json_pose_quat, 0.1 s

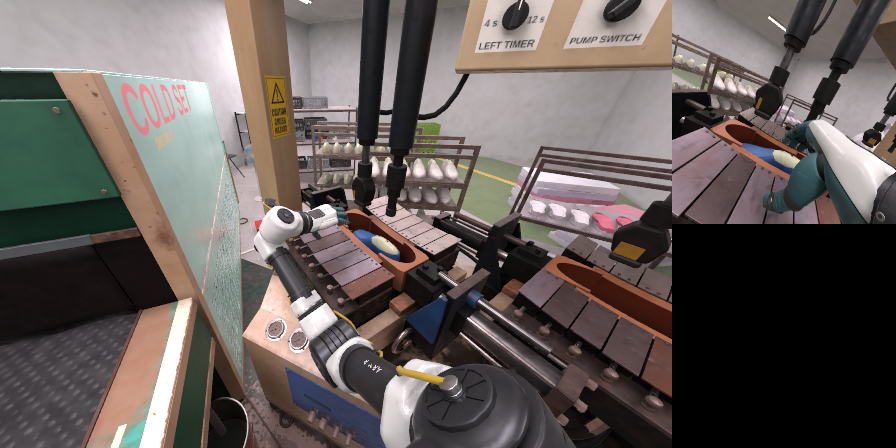R 523 -467 1185, 20 -52 -83, -14 -85 50, 78, tips 15 0 124, 21 93 126, 4 93 125, -13 94 122, -28 95 107. Base. Head -43 31. Camera 58 -65 1574, 62 -58 -52, -68 -73 0
{"arm": {"position": [0.523, -0.467, 1.185], "rotation": [0.267, 0.956, -0.043, 0.116], "gripper": 0.078, "thumb": [0.015, 0.000, 0.124], "index": [0.021, 0.093, 0.126], "middle": [0.004, 0.093, 0.125], "ring": [-0.013, 0.094, 0.122], "little": [-0.028, 0.095, 0.107]}, "base": [0.000, 0.000, 0.000], "head": [-0.750, 0.549]}

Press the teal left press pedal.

{"arm": {"position": [0.526, -0.468, 1.183], "rotation": [0.267, 0.956, -0.043, 0.115], "index": [0.021, 0.094, 0.125], "middle": [0.004, 0.094, 0.125]}, "base": [-0.010, 0.002, 0.000], "head": [-0.747, 0.550]}
